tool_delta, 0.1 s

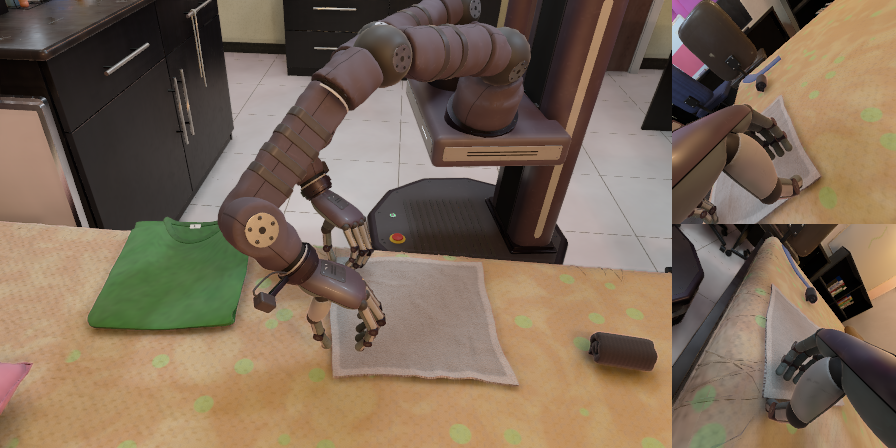R 16 672 790, -2 97 -24, 90 -9 -42, 36, tips 15 17 140, 21 67 141, 4 67 141, -12 68 136, -27 71 121. L 12 619 526, 7 100 0, -100 7 4, 36, tips 15 -16 140, 21 -67 141, 4 -67 140, -12 -68 136, -27 -71 121. Camera 690, 0 59 81, 100 0 0

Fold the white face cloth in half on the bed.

R501500501500500500501t501501500i500500500m500500500r500500500l500500500 L500500500500500500501t500500500i500500500m500499500r500500500l500500500
